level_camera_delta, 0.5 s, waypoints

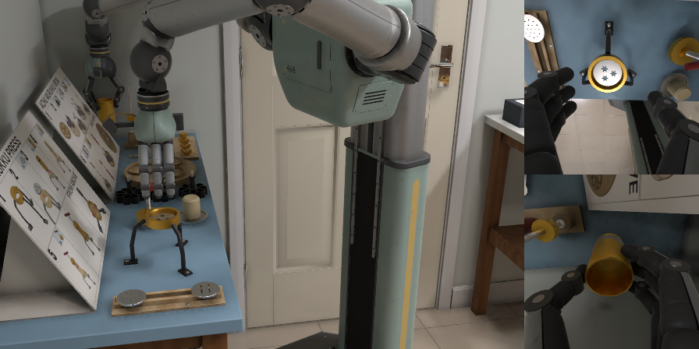R -497 487 1868, -1 100 -1, -98 -1 -18, 46, tips 0 -35 145, 23 19 147, 0 29 146, -23 18 147. L -206 446 1118, 0 100 0, -13 0 99, 88, tips 0 54 145, 23 -52 147, 0 -52 147, -23 -52 147. Base. Camera 620, 0 36 93, 100 1 0

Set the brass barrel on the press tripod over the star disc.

R505383490500478500485t500521495i500488496m500488497r500489496 L500500500500500500501t500500500i500499500m500500500r500500500
